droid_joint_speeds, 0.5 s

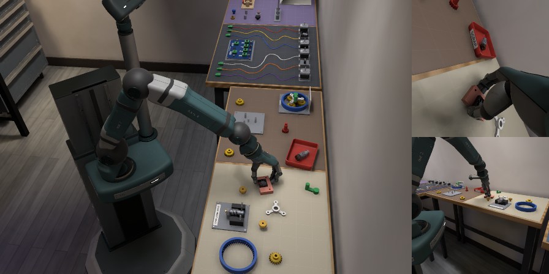R joints -51 20 105 23 -25, 412 429 21, 17 -19 -97, 33 93 -13, 44, tips 15 17 124, 23 76 126, 6 75 126. Torso joints 490. Base. Camera 1146 -165 1117, -65 33 -68, 50 87 -5

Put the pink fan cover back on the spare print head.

[0.00, -0.02, -0.02, 0.04, 0.00, 0.73, 0.002, 0.029, -0.006, 0.000, -0.012, -0.002, 0.000, -0.009, -0.004, 0.000, 0.000, 0.000, 0.000]
